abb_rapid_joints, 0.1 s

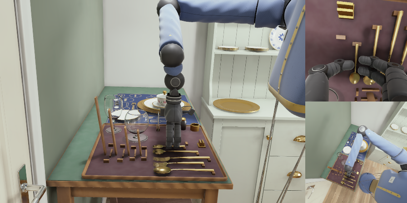R joints 93 13 -116 116 -64 -8 90, 554 67 21, -1 4 -100, -18 98 4, 9, tips 0 -16 159, 15 16 160, -15 16 160. Torso joints 891. Base. Camera 474 1110 510, 15 -95 -28, -99 -16 3
MoveAbsJ [92.9,12.9,-115.7,116.2,-63.8,-8.2,90.0], vmax, fine, tool0;
g_MoveTo 9.5;
Set_thumb [0.0,-16.3,158.7];
Set_index [15.2,15.6,159.8];
Set_middle [-15.2,15.6,159.8];
Set_torso [890.8];
Set_base [0.0,0.0,0.0];

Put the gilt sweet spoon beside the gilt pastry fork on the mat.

MoveAbsJ [92.5,12.9,-115.9,115.9,-63.6,-8.7,89.7], vmax, fine, tool0;
g_MoveTo 2.6;
Set_thumb [0.0,-14.1,158.8];
Set_index [15.2,10.6,159.7];
Set_middle [-15.2,11.6,159.8];
